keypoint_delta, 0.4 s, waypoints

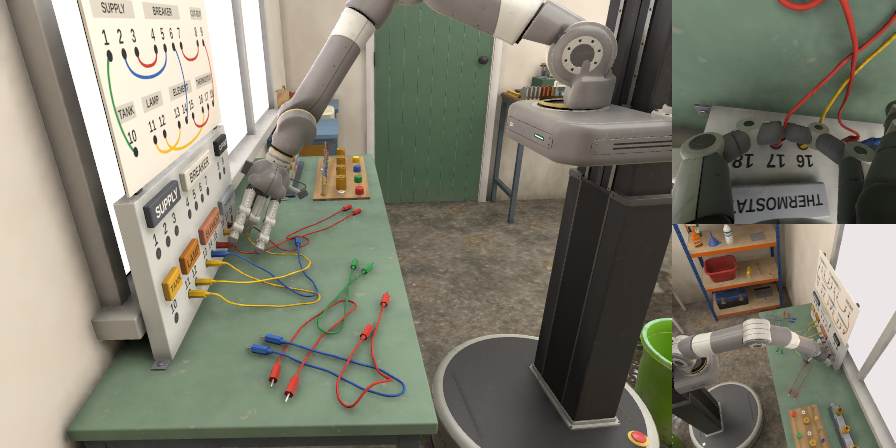R -239 437 958, -51 84 -18, 23 -7 -97, 0, tips 0 -12 155, 30 118 162, 0 10 157, -30 117 163. Camera 479, -2 41 91, 100 4 0

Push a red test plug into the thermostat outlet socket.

R509491499493502526507498472t500485504i500506495m500514504r500508494
